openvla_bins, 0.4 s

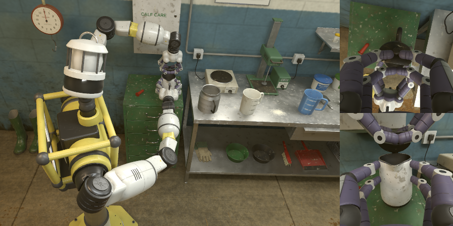R -9 -241 2159, 1 -60 80, 100 6 4, 92, tips 30 -63 234, 29 55 234, -29 61 234, -29 -67 234. L -1 -338 2126, -11 51 85, 99 -5 16, 13, tips 29 19 210, 29 -20 209, -29 -9 209, -29 10 209. Camera 2189, 6 -76 -65

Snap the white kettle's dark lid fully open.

128 126 128 128 127 129 97 128 128 128 128 128 128 128 128 128 128 128 128 128 128 128 128 128 128 0 128 127 128 128 129 127 128 129 128 128 127 128
